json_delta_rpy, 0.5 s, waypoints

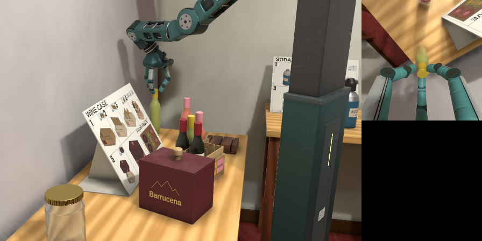R 559 -23 187, 0 0 -100, 58 81 0, 24, tips 0 -22 152, 18 11 152, -15 9 153. Base. Camera -564 1162 537, 61 -74 -28, -76 -64 2

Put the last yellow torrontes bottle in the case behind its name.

{"arm": {"position": {"x": 0.1, "y": -0.1, "z": 0.0}, "rotation": {"roll": 0.0, "pitch": 0.1, "yaw": 2.0}, "grip": 0.02, "thumb": {"thumb_x": 0.0, "thumb_y": 24.2, "thumb_z": -11.4}, "index": {"index_x": -28.7, "index_y": -16.4, "index_z": -18.2}, "middle": {"middle_x": 24.1, "middle_y": -13.6, "middle_z": -17.4}}}
